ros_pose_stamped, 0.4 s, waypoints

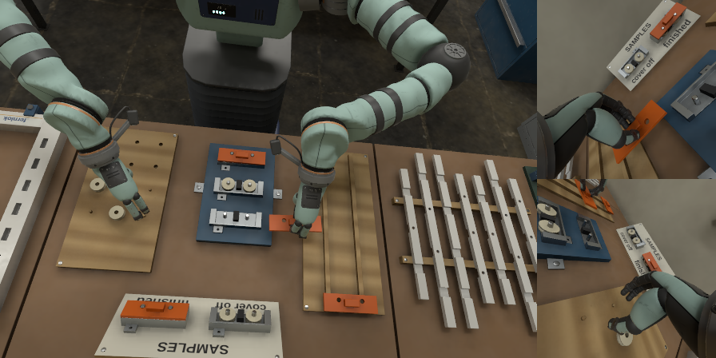R 589 -161 57, 0 1 -100, 85 53 0, 41, tips 12 13 105, 20 67 106, 5 66 106. L 611 166 69, 0 0 -100, -100 -1 0, 9, tips 13 -28 104, 20 -50 104, 5 -49 105. Camera 816 52 677, -44 8 -90, -5 99 11
right_pose: {position: {x: 0.5885, y: -0.1615, z: 0.0567}, orientation: {x: -0.485, y: -0.875, z: -0.004, w: 0.005}}
right_gripper: {position: 0.0414}
right_thumb: {thumb_x: 0.0124, thumb_y: 0.0127, thumb_z: 0.1047}
right_index: {index_x: 0.0205, index_y: 0.0667, index_z: 0.1056}
right_middle: {middle_x: 0.0055, middle_y: 0.0665, middle_z: 0.1055}
left_pose: {position: {x: 0.6111, y: 0.1659, z: 0.0692}, orientation: {x: -0.709, y: 0.705, z: -0.002, w: 0.001}}
left_gripper: {position: 0.0095}
left_thumb: {thumb_x: 0.0133, thumb_y: -0.0278, thumb_z: 0.1042}
left_index: {index_x: 0.0200, index_y: -0.0502, index_z: 0.1044}
left_middle: {middle_x: 0.0050, middle_y: -0.0494, middle_z: 0.1049}

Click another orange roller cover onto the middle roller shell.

right_pose: {position: {x: 0.6062, y: -0.2106, z: 0.0396}, orientation: {x: -0.466, y: -0.885, z: -0.001, w: 0.000}}
right_gripper: {position: 0.0417}
right_thumb: {thumb_x: 0.0125, thumb_y: 0.0129, thumb_z: 0.1046}
right_index: {index_x: 0.0204, index_y: 0.0670, index_z: 0.1056}
right_middle: {middle_x: 0.0054, middle_y: 0.0666, middle_z: 0.1055}
left_pose: {position: {x: 0.5524, y: 0.0792, z: 0.0693}, orientation: {x: -0.712, y: 0.702, z: 0.002, w: -0.002}}
left_gripper: {position: 0.0000}
left_thumb: {thumb_x: 0.0140, thumb_y: -0.0393, thumb_z: 0.1005}
left_index: {index_x: 0.0193, index_y: -0.0457, index_z: 0.1028}
left_middle: {middle_x: 0.0047, middle_y: -0.0431, middle_z: 0.1022}
